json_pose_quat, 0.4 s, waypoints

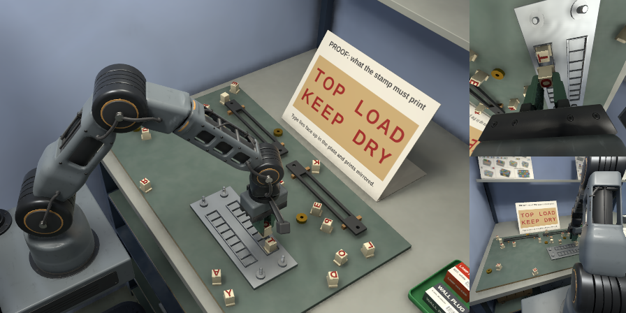R 478 -197 91, 0 1 -100, -100 0 0, 19. Base. Camera -12 -851 1070, 39 62 -69, 84 -54 0
{"arm": {"position": [0.478, -0.197, 0.091], "rotation": [0.004, -0.707, 0.707, 0.001], "gripper": 0.019}, "base": [0.000, 0.000, 0.000]}

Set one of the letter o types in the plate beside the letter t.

{"arm": {"position": [0.478, -0.197, 0.063], "gripper": 0.001}}
